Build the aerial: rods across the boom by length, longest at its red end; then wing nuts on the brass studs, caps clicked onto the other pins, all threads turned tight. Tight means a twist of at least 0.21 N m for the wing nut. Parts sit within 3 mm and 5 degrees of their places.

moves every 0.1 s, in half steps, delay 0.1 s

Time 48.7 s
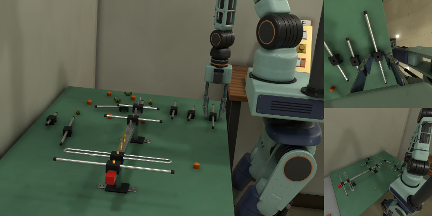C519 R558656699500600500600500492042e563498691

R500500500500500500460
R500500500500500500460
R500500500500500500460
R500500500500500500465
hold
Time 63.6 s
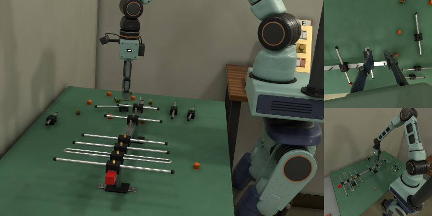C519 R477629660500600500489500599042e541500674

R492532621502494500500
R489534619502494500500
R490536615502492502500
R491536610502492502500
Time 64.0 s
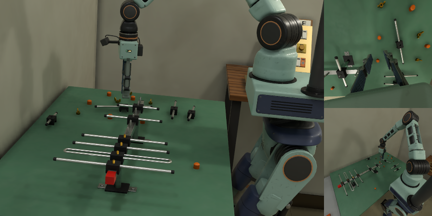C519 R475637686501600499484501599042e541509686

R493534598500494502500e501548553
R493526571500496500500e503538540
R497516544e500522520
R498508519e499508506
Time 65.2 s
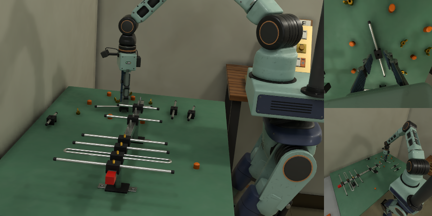C519 R473654705500600500480500598042e537523696

hold
hold
hold
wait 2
R500500500500500500460
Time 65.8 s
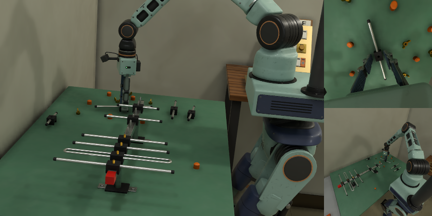C519 R473655705500600500480500598042e537524696

R500500500500500500460
R500500500500500500460
hold
hold
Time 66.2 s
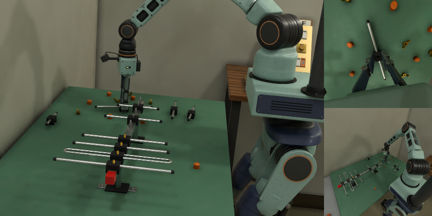C519 R473655705500600500480500598025e537524696

hold
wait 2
R502470491
R503440477500502500500
R505420450500504500500
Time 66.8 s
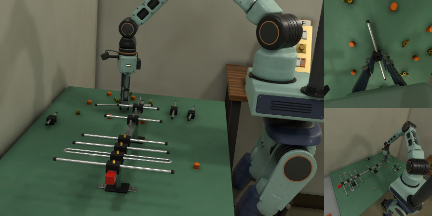C519 R474649703499600500480499598025e539519694

R508420423500506498500
R510424404500506498500e519436449
R511434393500508498500e517444447
R510446389498508498500
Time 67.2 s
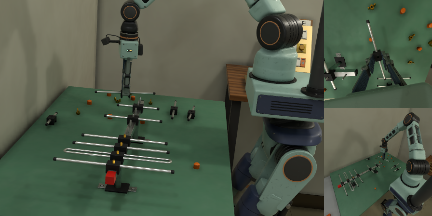C519 R476633684500600501485499599025e543505683

R510452385498508498500
R511458381498508500500
R511464383498508500500
R511468383498508498500
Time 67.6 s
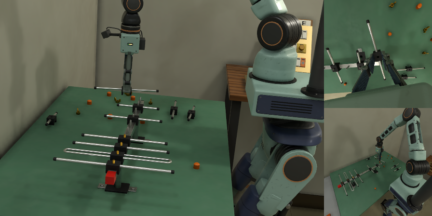C519 R478623658499600500491499600025e545495669

R510472379500508498500
R510478379500508500500e497484449
R513482381498508500500
R512486379498508500500
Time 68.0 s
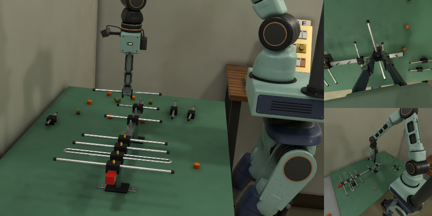C519 R481618632500600501498499600025e544491657

R512492379498508500500
R510498377498508500500
R510504379498508500500
R510510385500506498500
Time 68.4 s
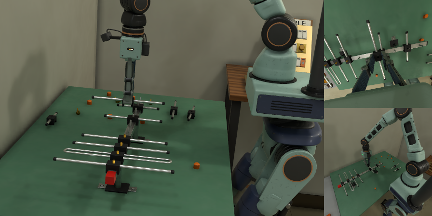C519 R483617605500600500504500600025e541492644

R509516400500506500500
R507514429498504500500e481516469
R506510454498504500500e486512485
R502506481498502500500
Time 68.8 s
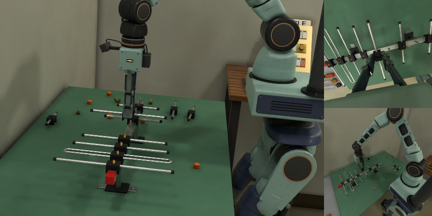C519 R485620588500600501508499600025e536496636

hold
hold
hold
R500498500
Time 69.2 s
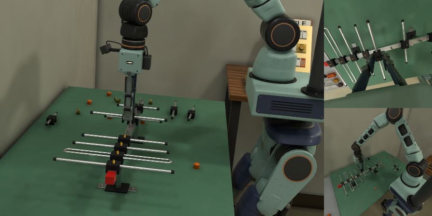C519 R485621588500600500508500600025e536496636

hold
hold
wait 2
R498520502
R498540502500498500500
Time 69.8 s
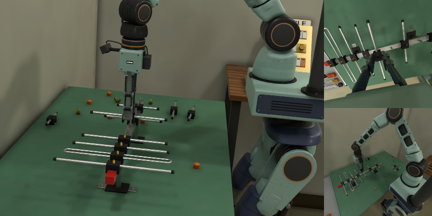C519 R485622588500600500508500600025e535497636

R500542502
R500534502
R500532500
R500532500
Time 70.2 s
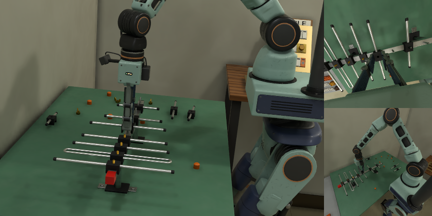C519 R485630588500600500507500600025e531500634

R500520500
hold
hold
R500502500500500500513
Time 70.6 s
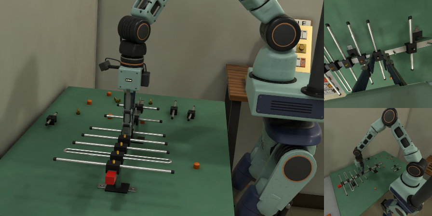C519 R485633588500600500507500600025e530501634

hold
hold
hold
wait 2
R501476504500498500504
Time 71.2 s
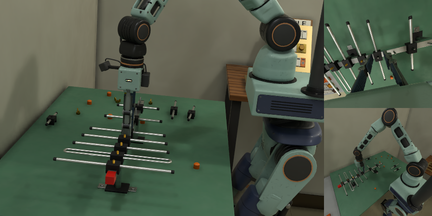C519 R485633588500600500507500600038e530502634

R505454515500496500500
R515452550500482500500
R526466582500468500500
R532482608500460500500
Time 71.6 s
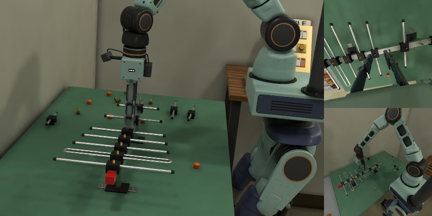C519 R487625596499600500497500600042e538494641

R536494619500456498500e543476575
R537504623502456498500e539484575
R535510623502454500500
R537514623502452500500
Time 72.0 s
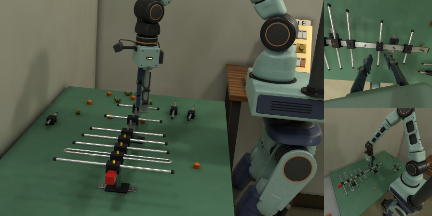C519 R495624621499600500465500594042e548490657

R537516623502454498500
R535520623502454498500
R537522621502454500500
R539524620502454500500e535510568
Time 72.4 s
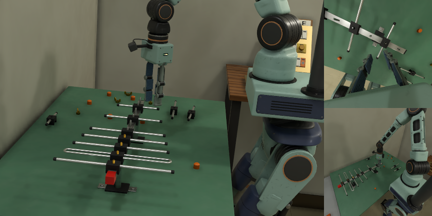C519 R503628648500600499435500576042e556489671

R537524621502454500500e536516572
R535526621502456500500e538520571
R537528621502456500500
R537530621502454500500
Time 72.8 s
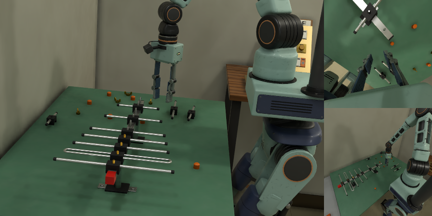C519 R511633674500600499413500550042e565494687

R536532619502454500500
R532532610502458500500
R530532600502462500500
R522524571502472500500
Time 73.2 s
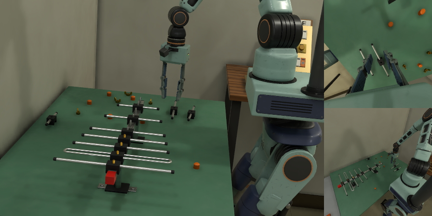C519 R518640700500600499402500519042e574502702

R514516544502482500500
R505508521
hold
hold
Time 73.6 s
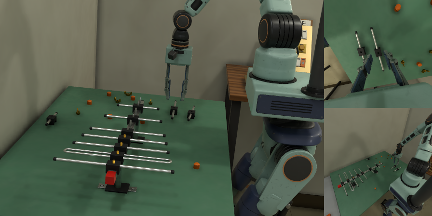C519 R521644708500600499400500508042e576505705

hold
R500528500
R499556504e474534522
R498556502e474536522
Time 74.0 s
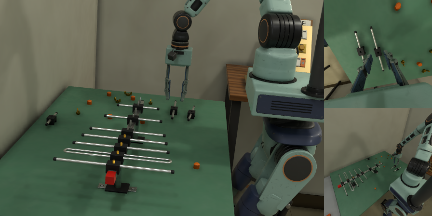C519 R521648708500600500400500508042e573508707

R498540502e478526513
R500520500e487512505
Re496502501
hold
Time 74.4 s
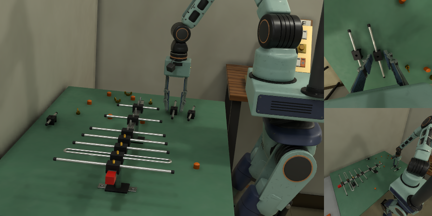C519 R520655709500600500400500508042e570512709

R500500498
R500500498500500500460
R500500500500500500460
R500500500500500500460
